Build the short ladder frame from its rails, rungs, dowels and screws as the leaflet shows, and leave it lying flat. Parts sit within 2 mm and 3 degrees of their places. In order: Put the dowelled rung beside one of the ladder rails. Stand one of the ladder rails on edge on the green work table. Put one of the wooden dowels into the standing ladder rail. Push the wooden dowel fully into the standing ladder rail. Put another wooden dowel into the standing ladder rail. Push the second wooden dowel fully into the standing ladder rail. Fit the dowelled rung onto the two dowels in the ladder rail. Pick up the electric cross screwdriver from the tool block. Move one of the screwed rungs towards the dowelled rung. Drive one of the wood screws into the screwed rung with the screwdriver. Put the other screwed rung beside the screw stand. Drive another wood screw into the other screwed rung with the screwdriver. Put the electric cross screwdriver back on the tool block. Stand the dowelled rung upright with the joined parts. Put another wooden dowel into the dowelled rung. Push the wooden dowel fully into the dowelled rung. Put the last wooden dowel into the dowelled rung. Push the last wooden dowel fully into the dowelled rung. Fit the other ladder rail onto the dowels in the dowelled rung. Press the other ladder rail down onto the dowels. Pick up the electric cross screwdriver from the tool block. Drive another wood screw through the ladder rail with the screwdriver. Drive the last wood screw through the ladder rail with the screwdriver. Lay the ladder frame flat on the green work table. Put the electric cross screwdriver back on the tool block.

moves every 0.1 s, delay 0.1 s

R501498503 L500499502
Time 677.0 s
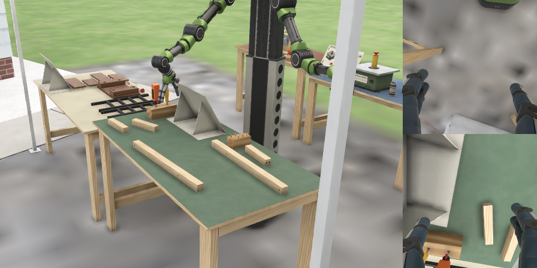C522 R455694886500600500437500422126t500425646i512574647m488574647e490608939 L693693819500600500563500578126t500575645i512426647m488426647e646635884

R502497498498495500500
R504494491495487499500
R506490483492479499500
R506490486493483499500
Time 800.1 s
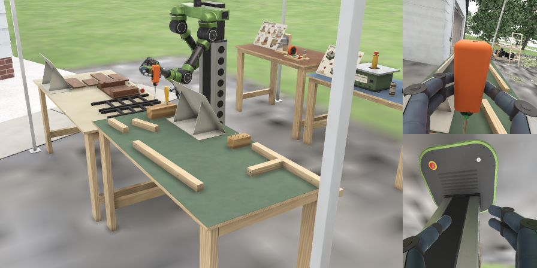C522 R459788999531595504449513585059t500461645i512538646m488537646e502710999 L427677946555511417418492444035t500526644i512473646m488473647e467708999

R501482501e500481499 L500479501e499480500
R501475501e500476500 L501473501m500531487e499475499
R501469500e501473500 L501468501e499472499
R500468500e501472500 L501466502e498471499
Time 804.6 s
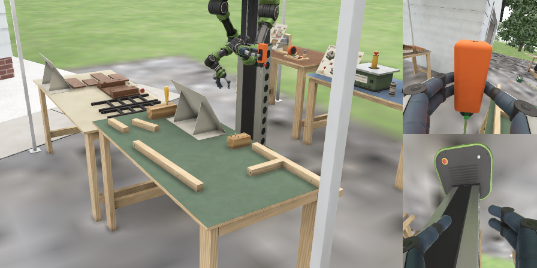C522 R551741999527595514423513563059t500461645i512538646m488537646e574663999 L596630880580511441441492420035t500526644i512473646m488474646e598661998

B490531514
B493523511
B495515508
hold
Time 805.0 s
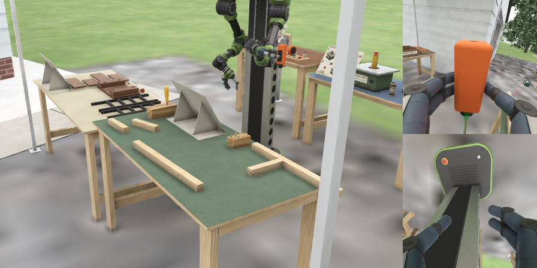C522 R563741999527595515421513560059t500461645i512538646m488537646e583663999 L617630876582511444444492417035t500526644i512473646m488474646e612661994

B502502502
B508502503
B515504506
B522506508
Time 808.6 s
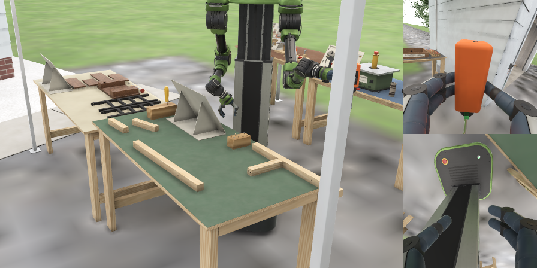C522 R547741941519595524404513525059t500461645i512538646m488537646e539663999 L679629759597511479480492402035t500526645i512474646m488474646e631661866

hold
hold
hold
R498495489498500500500
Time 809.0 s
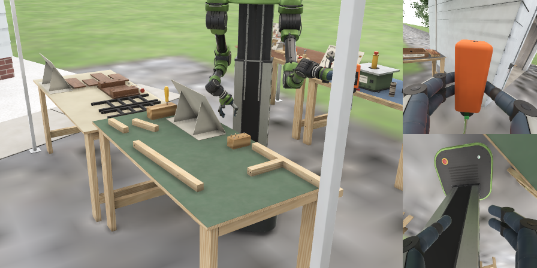C522 R547741941519595524404513525059t500461645i512538646m488537646e539663999 L679630759597511479480492402035t500526645i512474646m488474646e631661866

R496491475496500500500
R493485458493500500500
R492481448491500500500
R492477441490500500500
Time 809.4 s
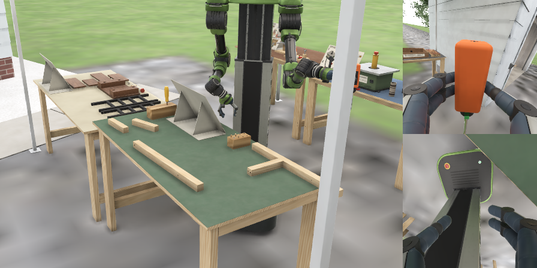C522 R546738931519596519404514524059t500461645i512538646m488537646e536668999 L679630759597511479480492402035t500526645i512474646m488474646e631661866

R492474439489500500500
R493472440489500500500
R494469441489500500500
R496466442489499500500
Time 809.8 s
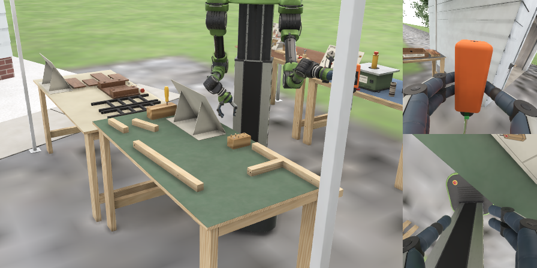C522 R544729909519598507404517522059t500461645i512538646m488537646e532676993 L679630759597511479480492402035t500526645i512474646m488474646e631661866

R496464443489499500500
R497462445489499499500
R498460446489499499500
R499458448489498499500
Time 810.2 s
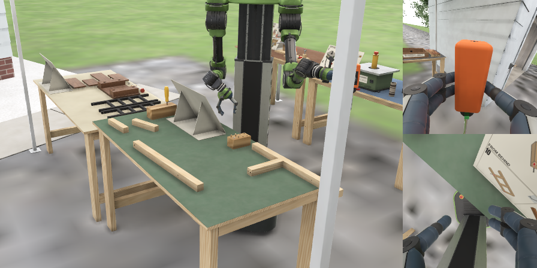C522 R543717889520598495404520519059t500461645i512538646m488537646e529681977 L679630759597511479480492402035t500526645i512474646m488474646e631661866

R499456449489498500500
R499454451489498500500
R499453452489498500500
R499451454489498500500
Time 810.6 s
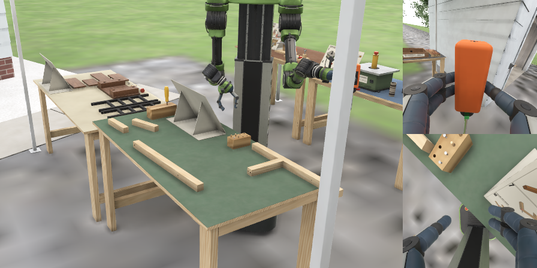C522 R543701871520596483404523514059t500461645i512538646m488537646e526684960 L679630759597511479480492402035t500526645i512474646m488474646e631661867

R498450455489498500500
R497448457490498500500
R496447458490498501500
R494447458490499501500
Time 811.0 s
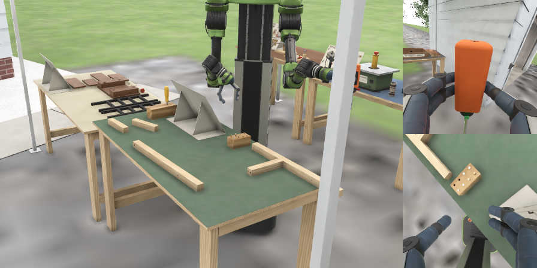C522 R543684854521594472403524508059t500461645i512538646m488537646e523684940 L679630759597511479480492402035t500526645i512474646m488474646e631661867

R492447459491499501500
R489446460492500501500
R485446461492501502500
R480448462493504502500
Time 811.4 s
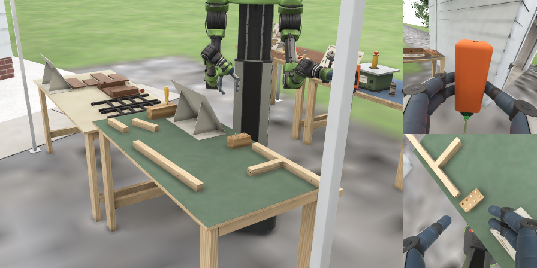C522 R540666839520591463403524505059t500461645i512538646m488537646e520678920 L679630759597511479480492402035t500526645i512474646m488474646e631661867

R475450463494505502500
R468453464496507502500
R462457465497509501500
R454464466499512501500
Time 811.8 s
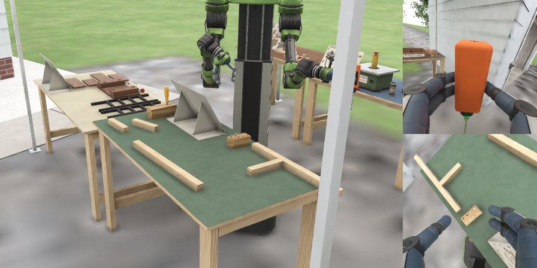C522 R532649825515588456403522510059t500461645i512538646m488537646e515669903 L679630759597511479480492402035t500526645i512474646m488474646e631661867

R448470469500514500500
R443478473502517499500
R439484476503518498500
R436492481504520497500
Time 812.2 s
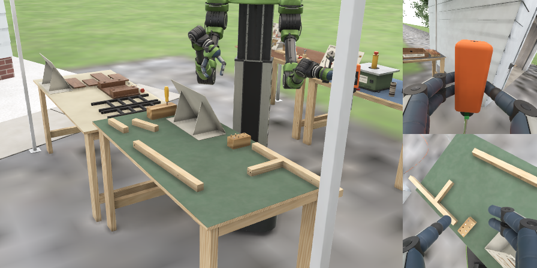C522 R514639814508589455406522527059t500461645i512538646m488537646e506661893 L679630759597511479480492402035t500526645i512474646m488474646e631661867

R434497485505520497500
R433503489505521496500
R433507492505522496500
R433512497505522495500
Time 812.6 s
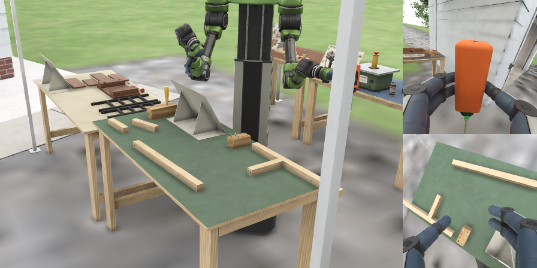C522 R491638807502592460416524550059t500461645i512538646m488537646e497656891 L679630759597511479480492402035t500526645i512474646m488474646e631661867

R433516501505522495500
R434519505505522495500
R436522509505522495500
R438524512505522495500
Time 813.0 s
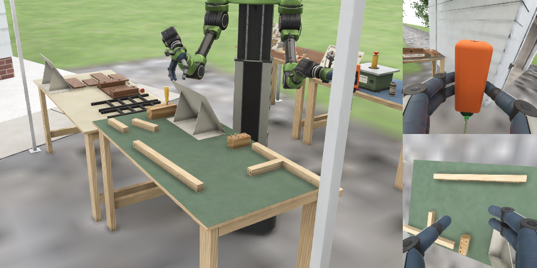C522 R468644807498594466434524571059t500461645i512538646m488537646e488654894 L679630759597511479480492402035t500526645i512474646m488474646e631661867

R439525514505522495500
R440527517505521495500
R441528521505521496500
R444530524504521496500
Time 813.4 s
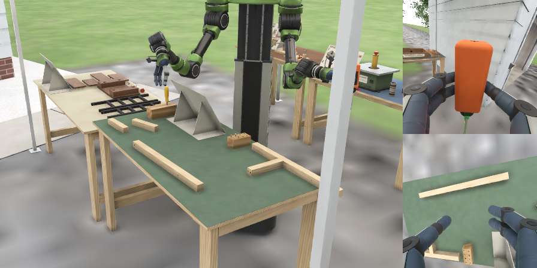C522 R446654811497596473456523587059t500461645i512538646m488537646e482654899 L679630759597511479480492402035t500526645i512474646m488474646e631661867

R445531526504521496500
R447532529504521496500
R449533531504521496500
R451533533504521496500
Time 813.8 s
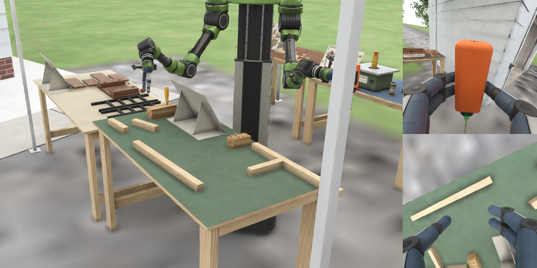C522 R427665820496598480481519596059t500461645i512538646m488537646e477655904 L679630759597511479480492402035t500526645i512474646m488474646e631661867

R453534535504521496500
R455534537504520497500
R457536540504520497500
R459536541503520497500 Lt500467487m500531486
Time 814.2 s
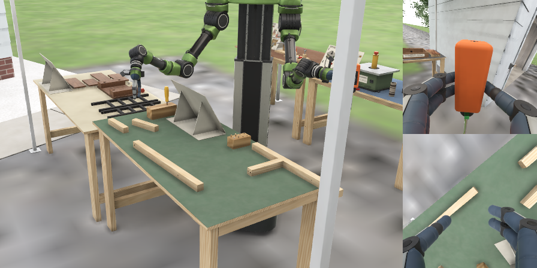C522 R410677831497599485506515599059t500461645i512538646m488537646e473657910 L679630759597511479480492402035t500526645i512474646m488474646e631661867

R460536542503520497500
R464536544503519498500
R467537547503519498500
R470537549503519499500 Lt500465485
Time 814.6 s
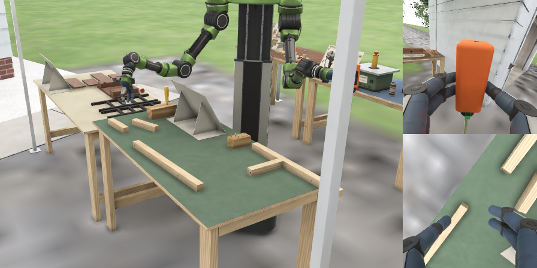C522 R396690846498599490529510595059t500461645i512538646m488537646e471659917 L679630759597511479480492402035t500527645i512475646m488475645e631661867

R471538550503519499500
R473537550503519499500
R476536548503517498500
R484525534502512499500
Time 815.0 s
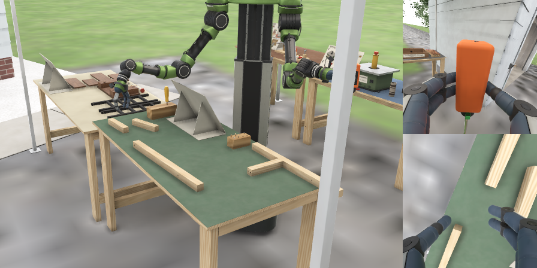C522 R385704862499600494550506586059t500461645i512538646m488537646e470661924 L679630759597511479480492402035t500527645i512475646m488475645e631661867

hold
R499502506
hold
hold
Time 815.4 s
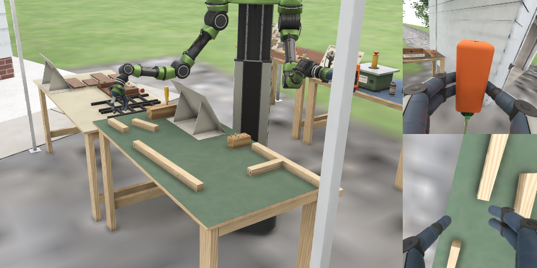C522 R382709869499600495557505582059t500461645i512538646m488537646e470662925 L679630759597511479480492402035t500527645i512475646m488475645e631661867

hold
hold
R501498501
R501497501
L501499501
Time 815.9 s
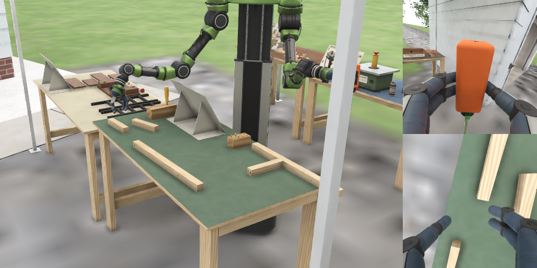C522 R382708869499600495557505582059t500461645i512538646m488537646e470662925 L679630759597511479480492402035t500527645i512475646m488475645e631661867

hold
hold
hold
R495512519501506500500
R490525537502512499500
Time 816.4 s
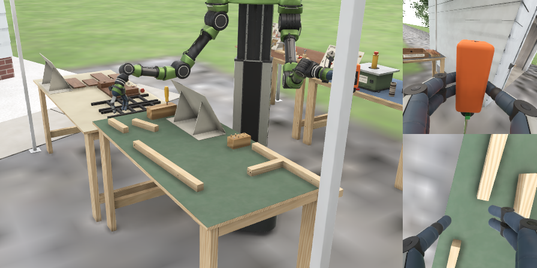C522 R382709870499600495558504581059t500461645i512538646m488537646e470662926 L679630759597511479480492402035t500527645i512475646m488475645e631661867

R486536552503517499500
R486537554503517499500
R488533547503515499500
R490525537502512500500
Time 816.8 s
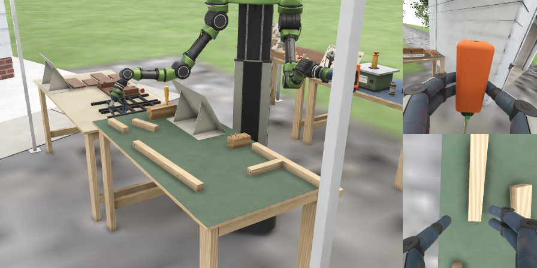C522 R376722887500600499573501569059t500461645i512538646m488537646e470664932 L679629759597511479480492402035t500527645i512475646m488475645e631661867

R494515523501507500500
hold
hold
hold
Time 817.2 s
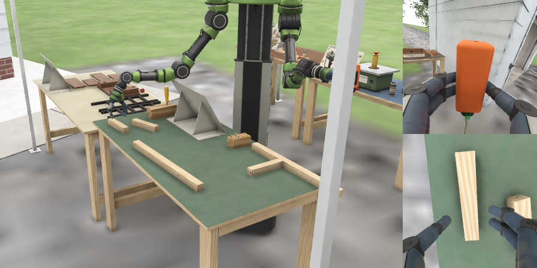C522 R375726893500600500577500564059t500461645i512538646m488537646e469664934 L679630759597511479480492402035t500527645i512475646m488475645e631661867

R499511503500501500500
R497523504
R497533505500502500500
R497534504
R499531503
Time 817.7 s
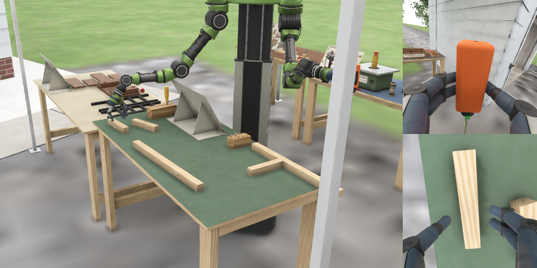C522 R373734894501600500578500563059t500461645i512538646m488537646e467662933 L679630759597511479480492402035t500527645i512475646m488475645e631661867

R500523502
R501513501500500501500
hold
hold
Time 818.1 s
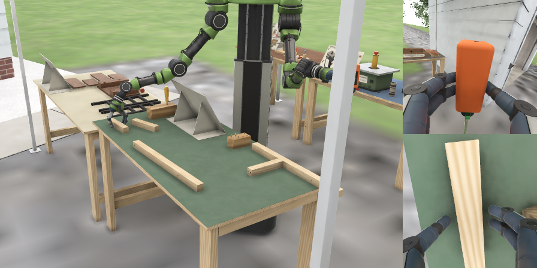C522 R373742894500600500578500563059t500461645i512538646m488537646e465660933 L679630759597511479480492402035t500527645i512475646m488475645e631661867

Rt500504500i500496500m500496500
Rt500505500i500495500m500495500
Rt500505500i500495500
Rt500505500i500495500m500495500
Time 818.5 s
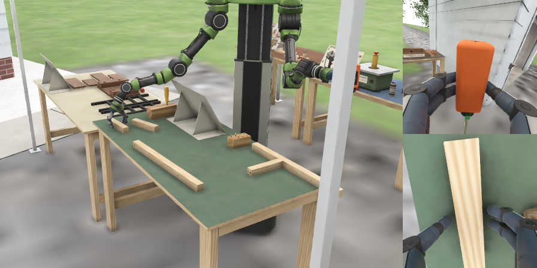C522 R373742894500600500578500563052t500465645i512534646m488534646e465660933 L679630759597511479480492402035t500527645i512475646m488475645e631661867

Rt500505500i500495500m500495500
Rt500505500i500495500m500495500
Rt500505500i500495500m500495500
Rt500504500i500495500m500495500
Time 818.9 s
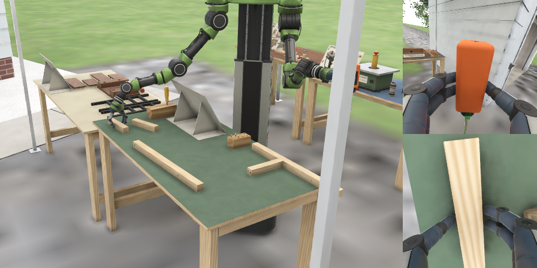C522 R373742894500600500578500563041t500470645i512529647m488529646e465660933 L679630759597511479480492402035t500527645i512475646m488475645e631661867

Rt500504500i500495500m500495500
Rt500504500i500495500m500495500
Rt500504500i500499500m500499500
Rt500503499i500497499m500498499
Rt500508497i500494498m500494498
Rt500511496i500490497m500491497 Lt500464484i500529489m500529488
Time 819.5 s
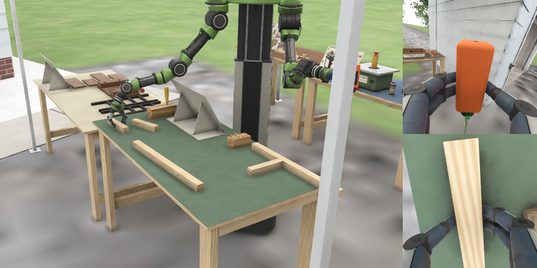C522 R373742894500600500578500563033t500475645i512524647m488524646e465660933 L679630759597511479480492402035t500527645i512475646m488475645e631661867

Rm500491498
Rm500491498
Rt500510497
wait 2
R501487501
R501477501
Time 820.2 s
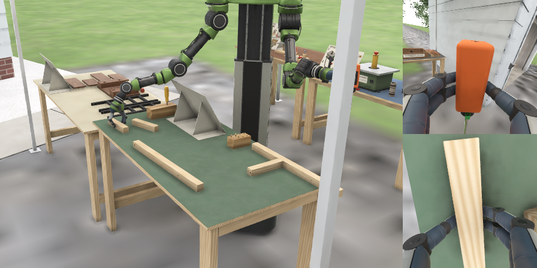C522 R373742894500600500578500563031t500476645i512524646m488524646e465661933 L679630759597511479480492402035t500527645i512475646m488475645e631661867

R501468501
R501467501
R501476501
R501487501
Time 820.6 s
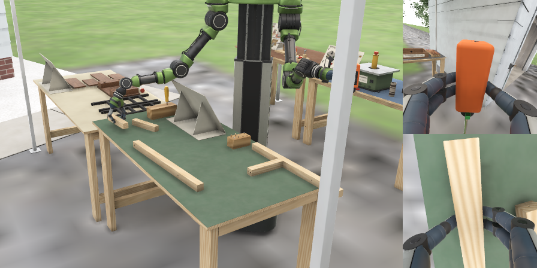C522 R373732894499600500578500563031t500476645i512524646m488524646e468663934 L679630759597511479480492402035t500527645i512475646m488475645e631661867

hold
hold
hold
R492491498500499499500
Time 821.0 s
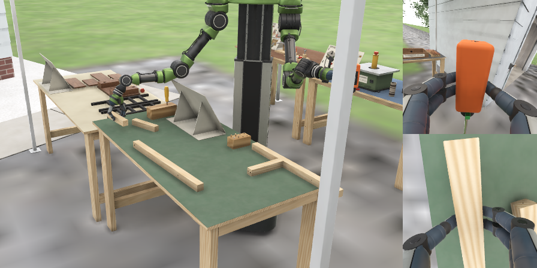C522 R373731894500600500578500563031t500476645i512524646m488524646e468663934 L679630759597511479480492402035t500527645i512475646m488475645e631661867

R482482495501498497500
R471469491502497496500
R469463487502496496500
R479467482500498500500
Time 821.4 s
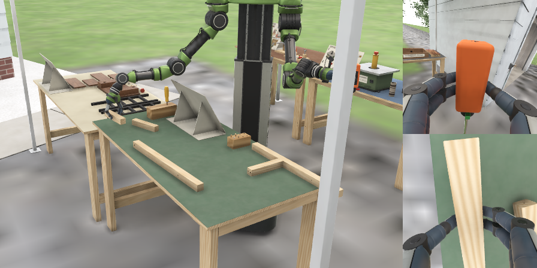C522 R366725892503600502576496564031t500476645i512524646m488524646e457651930 L679630759597511479480492402035t500527645i512475646m488475645e631661867

R493477480498500505500
R503488485498501506500
hold
hold
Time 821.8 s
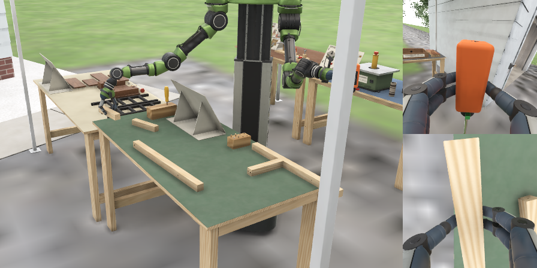C522 R363718885499600501576500565031t500476645i512524646m488524646e457651928 L679630759597511479480492402035t500527645i512475646m488475645e631661867

hold
hold
hold
B504503500
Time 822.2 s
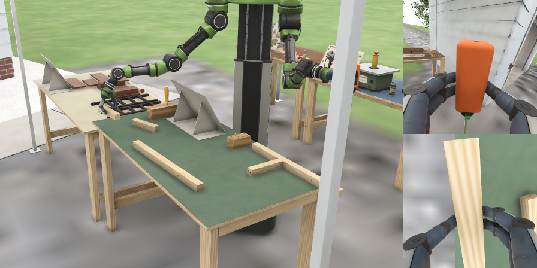C522 R363718885499600500576500565031t500476645i512524646m488524646e457651928 L679630759597510479480492402035t500527645i512475646m488475645e631661867

B510508500
B517513499
B524519499
B532524499
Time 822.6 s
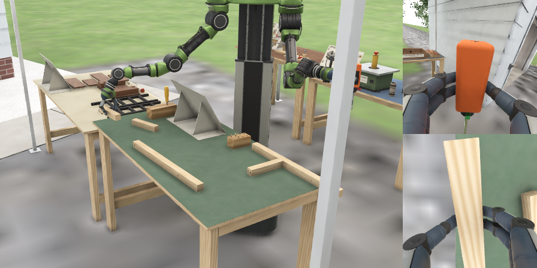C522 R365717881499600500576501565031t500476645i512524646m488524646e461651921 L681629754597510479480492402035t500527645i512475646m488475645e634661859

B538529500
B543533499
B547537499
B551539498
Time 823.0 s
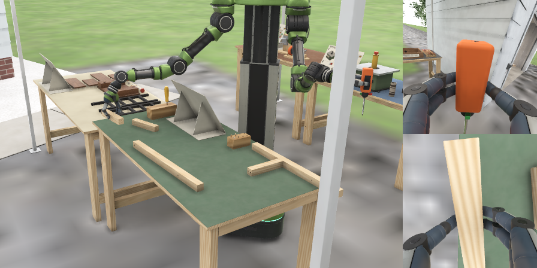C522 R374718862499600500576500565031t500476645i512524646m488524646e470651901 L689630734597510479480492402035t500527645i512475646m488475645e643661839

B554541499
B556543499
B556543499
B556543499
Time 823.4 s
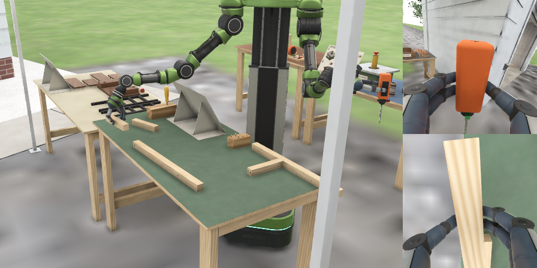C522 R385718837499600500577500564031t500476645i512524646m488524646e482651875 L700630708597511478479492402035t500527645i512475646m488475645e655661813

B555542499
B553541499
B549538498
B545534499
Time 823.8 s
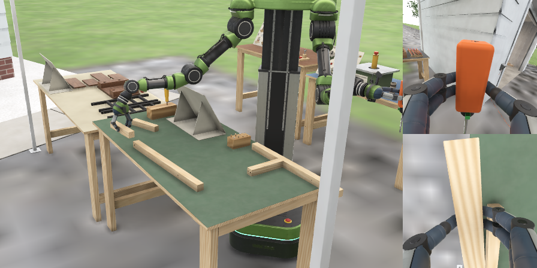C522 R397717811499600501577500564031t500476645i512524646m488524646e493651850 L712630682597511478479492403035t500527645i512475646m488475645e666661787

B540530499
R500499502499500500500 B534526499
B528522499
B521517500
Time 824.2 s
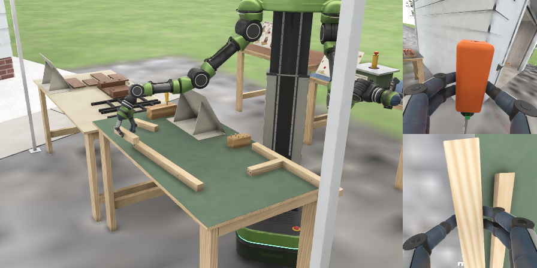C522 R405717794499600500577501564031t500476645i512524646m488524646e501651834 L719630663597511478479492403035t500527645i512475646m488475645e673661770

B514511500
B507505500
hold
hold
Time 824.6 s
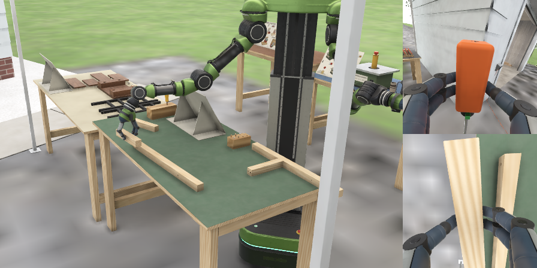C522 R408717788499600500577501564031t500476645i512524646m488524646e503651829 L722630657597511478479492403035t500527645i512475646m488475645e675661766

hold
hold
hold
hold
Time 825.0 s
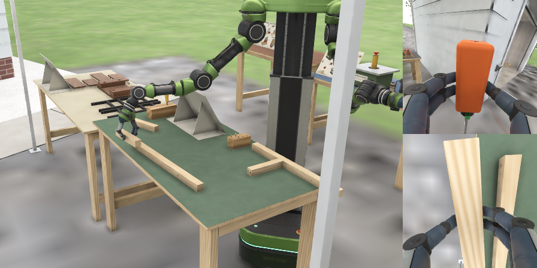C522 R407718788499600500577501564031t500476645i512524646m488524646e502651829 L721629658597510478479492403035t500527645i512475646m488475645e675661766

hold
hold
hold
hold
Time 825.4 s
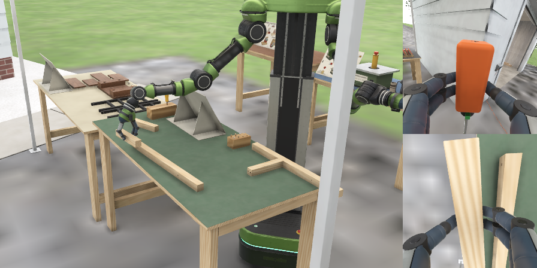C522 R407717788499600500577501564031t500476645i512524646m488524646e502651829 L722630657597511478479492403035t500527645i512475646m488475645e675661766

R502498501
hold
R505498497500499500500
R514498489502496498500
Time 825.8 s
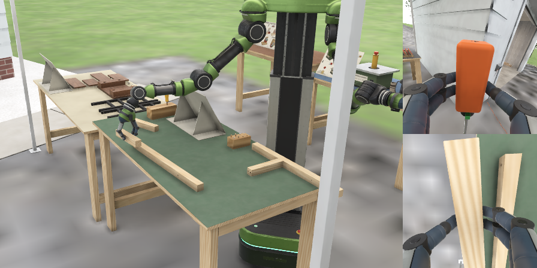C522 R408717788499600500577501564031t500476645i512524646m488524646e503651829 L722630657597511478479492403035t500527645i512475646m488475645e675661766

R526499479504493496500
R539499468506489494500
R549499462507487493500
R554498458507486492500
